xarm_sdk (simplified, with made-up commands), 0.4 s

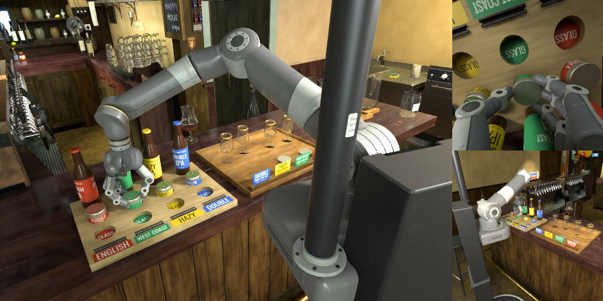R 480 488 65, 1 2 -100, 4 100 2, 50, tips 0 -39 175, 30 19 177, 0 35 177, -30 19 177. Base. Camera -376 402 622, 85 -25 -46, -29 -95 -4
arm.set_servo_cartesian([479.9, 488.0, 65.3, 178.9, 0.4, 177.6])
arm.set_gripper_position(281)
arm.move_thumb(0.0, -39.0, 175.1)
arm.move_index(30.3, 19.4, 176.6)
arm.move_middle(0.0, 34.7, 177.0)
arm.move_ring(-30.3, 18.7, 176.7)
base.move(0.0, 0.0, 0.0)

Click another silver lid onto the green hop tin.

arm.set_servo_cartesian([480.1, 488.1, 70.5, 179.2, 0.0, 177.7])
arm.set_gripper_position(198)
arm.move_thumb(0.0, -12.0, 167.8)
arm.move_index(30.3, 6.9, 172.9)
arm.move_middle(0.0, 20.5, 173.9)
arm.move_ring(-30.3, 6.6, 173.0)
